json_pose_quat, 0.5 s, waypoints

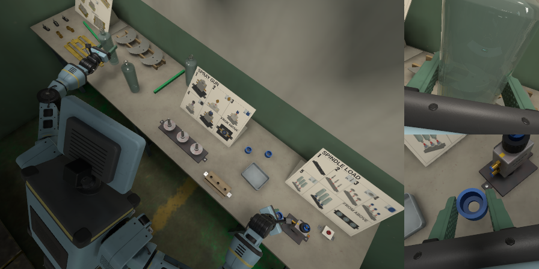R 595 -650 157, 63 -34 -70, -49 -87 0, 38. L 713 725 193, 97 26 -1, 26 -97 1, 73. Base. Camera 239 -385 1190, 37 24 -90, 67 -74 7
{"right": {"position": [0.595, -0.650, 0.157], "rotation": [0.096, 0.892, -0.232, 0.375], "gripper": 0.038}, "left": {"position": [0.713, 0.725, 0.193], "rotation": [0.091, -0.704, -0.096, -0.698], "gripper": 0.073}, "base": [0.000, 0.000, 0.000]}

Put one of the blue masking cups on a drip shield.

{"right": {"position": [0.625, -0.457, 0.217], "rotation": [0.055, 0.914, -0.141, 0.376], "gripper": 0.029}, "left": {"position": [0.712, 0.724, 0.194], "rotation": [0.091, -0.703, -0.095, -0.699], "gripper": 0.063}}
